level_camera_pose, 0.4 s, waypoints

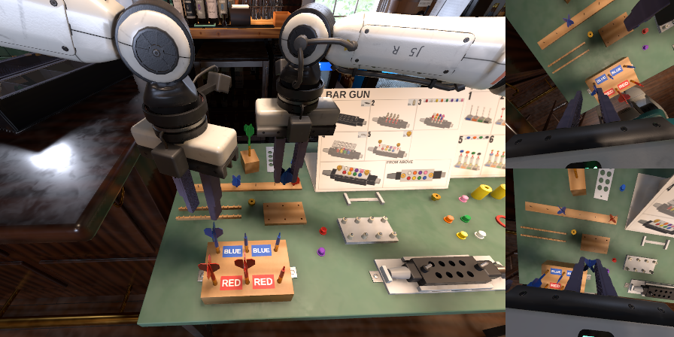R 70 318 310, 0 100 1, 100 0 4, 24. L -87 307 219, 0 100 -1, 94 -1 -35, 35. Base. Camera 1350, 0 69 72, 100 0 0
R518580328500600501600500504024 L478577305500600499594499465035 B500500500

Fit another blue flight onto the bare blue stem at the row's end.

R513576303500600500600500504000 L479583335500600500600500502035
